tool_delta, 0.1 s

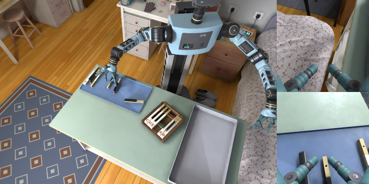R -231 1155 860, -36 72 -60, -86 0 52, 112, tips 19 -88 118, 19 88 118, -19 17 132, -19 -17 131. L 784 1129 472, -8 69 -71, -99 -1 11, 112, tips 19 88 119, 19 -88 119, -19 -17 132, -19 17 131. Base. Camera 1254, 0 83 55, 100 0 0

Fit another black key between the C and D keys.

R495570494503500496500t500500500i500500500m500500500r500500500 L500500500t500501500i500500500m500500500r500500500 B500500500
